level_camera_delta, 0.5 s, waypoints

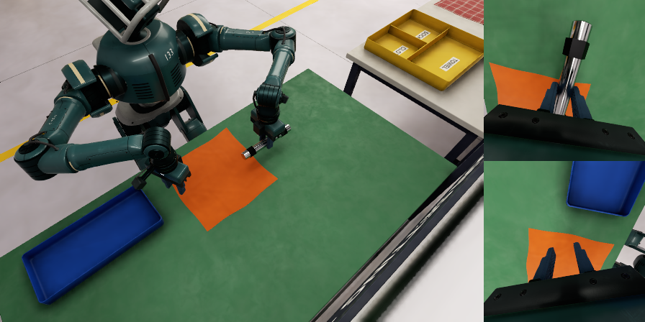R -211 754 430, 0 100 0, -89 0 46, 36. L 65 786 619, 1 100 1, 61 0 -79, 27. Base. Camera 1755, -2 82 57, 100 2 0

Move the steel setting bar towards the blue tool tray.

R483523399500548499501 L383540396500500500474 B500500500
